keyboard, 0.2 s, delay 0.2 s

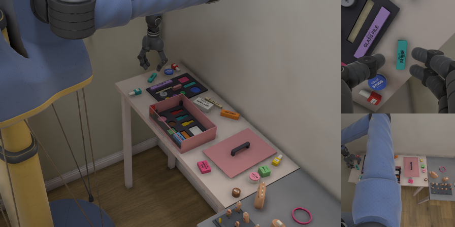R -38 1230 1780, 0 100 -1, -93 0 38, 40, tips 0 -32 177, 15 30 178, -15 30 178. Camera 1325, 3 65 76, 100 -4 0

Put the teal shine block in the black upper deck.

> a1 f6 w1
